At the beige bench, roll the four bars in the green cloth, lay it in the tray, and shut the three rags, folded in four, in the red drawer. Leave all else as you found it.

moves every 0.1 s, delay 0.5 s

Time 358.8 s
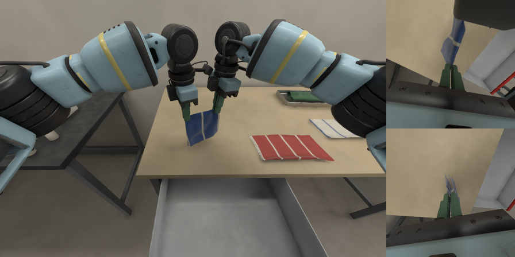C543 R521569348493600497529500404005e580528297 L493569340505600501529500404005e426529299 E500543

R499500499500507500500 L499500506501506500500
R499500499500504500500 L499499504500504500500
L499499502500502500500
L500500500
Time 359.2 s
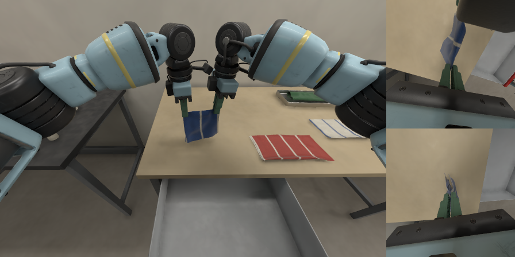C543 R520569347492600499509500400005e581528297 L491569344505600500509499400005e428530299 E500543

hold
hold
hold
hold
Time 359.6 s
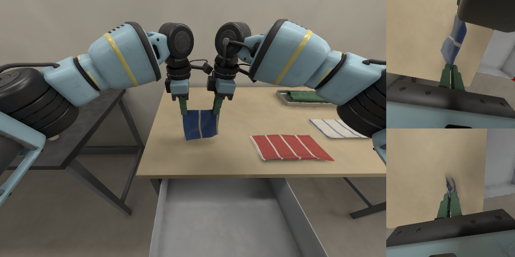C543 R520569347492600500500500400005e581528297 L491569347506600500500500400005e429530299 E500543

hold
hold
hold
hold
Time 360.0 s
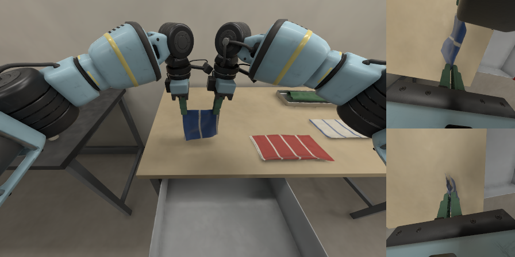C543 R520569347492600500501500400005e581528297 L491569347505600500500500400005e429530299 E500543

hold
hold
B498500500
B491502500
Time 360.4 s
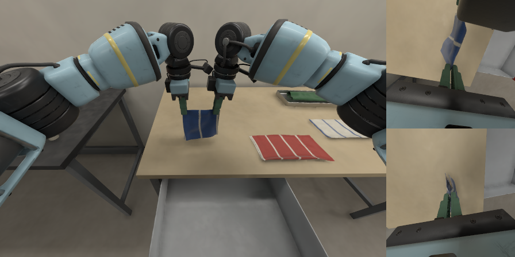C543 R520569347492600500501500400005e581528297 L491569347505600500500500400005e429530299 E500543

B478504500
B464506500
B453509499
B446511499
R500500499500501500500 B442511499
R500500500 B442511500
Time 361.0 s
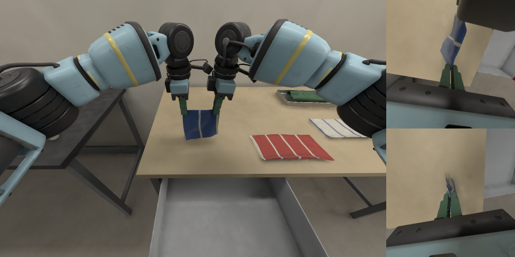C543 R520569347492600499501499400005e580528294 L491570346505600500500500400005e429530296 E500543

B446510499
B453509499
B462507500
B474505500
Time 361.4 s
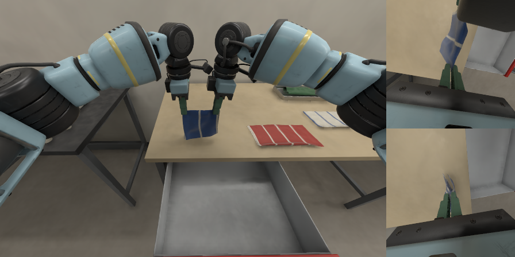C543 R520569347492600500501500400005e581528294 L491569347505600500500500400005e429530296 E500543

B488502500
hold
hold
hold
